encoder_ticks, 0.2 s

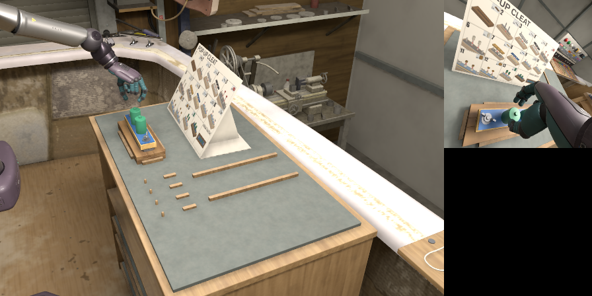R joints -68 38 -48 89 -7 45 67, 560 237 167, 0 0 -100, 86 -51 0, 36, tips 15 21 124, 24 72 125, 6 72 125, -10 40 66, -21 39 60. Torso joints 705. Base. Camera 266 -1140 792, 36 77 -52, 91 -42 0
1276,2485,1506,3057,1966,2556,2809,36,15,21,124,24,72,125,6,72,125,-10,40,66,-21,39,60,705,0,0,2048

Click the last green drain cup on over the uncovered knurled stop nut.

1270,2549,1532,3017,1989,2556,2848,36,15,21,124,24,72,125,6,72,125,-10,40,66,-21,39,59,705,0,0,2048
